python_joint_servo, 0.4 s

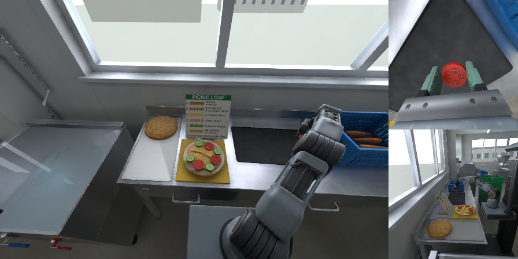R joints 43 59 45 1 65 -6, 542 -443 83, 14 -12 -98, -60 -80 1, 51. Torso joints 519. Base. Camera 19 172 648, 70 3 -72, 4 -100 0
arm.servo_j([0.747, 1.028, 0.789, 0.011, 1.139, -0.107])
arm.gripper.move(0.051)
torso.move(0.519)
base.move(0.000, 0.000, 0.000)

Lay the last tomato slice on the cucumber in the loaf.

arm.servo_j([0.747, 1.033, 0.781, 0.011, 1.146, -0.107])
arm.gripper.move(0.050)
